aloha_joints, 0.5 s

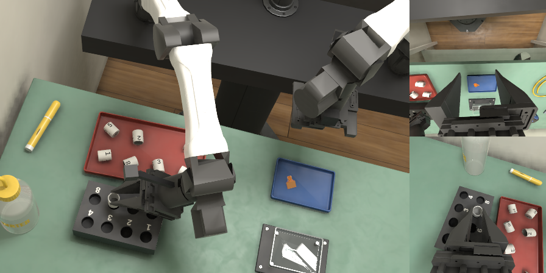R joints 21 59 52 81 132 -73, 530 -273 79, 10 -68 -73, -99 -15 1, 21. L joints 42 13 98 68 93 43, 273 84 118, 5 3 -100, -3 100 3, 75. Camera 893 -194 1120, -45 6 -89, -15 98 14
[0.725, 0.234, 1.706, 1.187, 1.625, 0.754, 1.00, 0.371, 1.030, 0.904, 1.419, 2.302, -1.278, 0.28]

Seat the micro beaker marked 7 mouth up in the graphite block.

[0.725, 0.234, 1.706, 1.187, 1.625, 0.754, 1.00, 0.371, 1.043, 0.904, 1.415, 2.302, -1.279, 0.22]
